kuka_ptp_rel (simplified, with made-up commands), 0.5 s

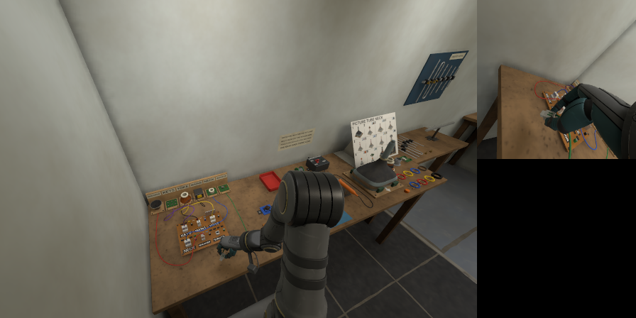R joints 33 23 10 144 -84 -46 26, 363 38 860, 10 27 -96, 72 64 25, 3, tips 13 28 105, 13 51 105, 6 38 53. Torso joints 556. Base. Camera 20 125 1544, 74 -31 -59, -39 -92 0

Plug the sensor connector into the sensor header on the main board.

PTP_REL {A1 -2.92, A2 1.13, A3 1.34, A4 -4.56, A5 3.54, A6 1.63, A7 -17.73}
GRIP(0.1)
